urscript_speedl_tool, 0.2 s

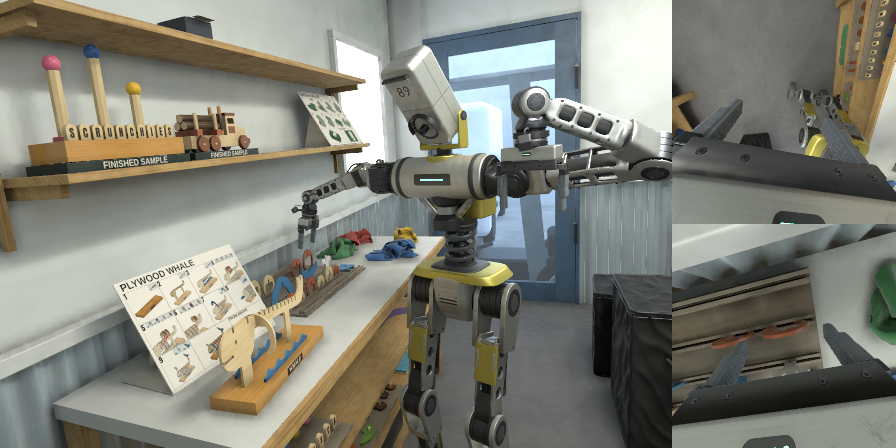R -167 420 1937, -18 98 9, 41 -1 91, 104. L 402 163 942, 0 100 0, -72 0 69, 110. Base. Camera 553, -2 18 98, 100 9 0

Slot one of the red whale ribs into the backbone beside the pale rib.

speedl(in_tool([-0.004, -0.005, 0.048, 0.01, 0.02, 0.00]), a=5) # right
rq_move(14) # right
speedl(in_tool([0.000, 0.000, 0.000, 0.00, 0.00, 0.00]), a=5) # left
rq_move(0) # left
set_base([0.000, 0.000, 0.00])
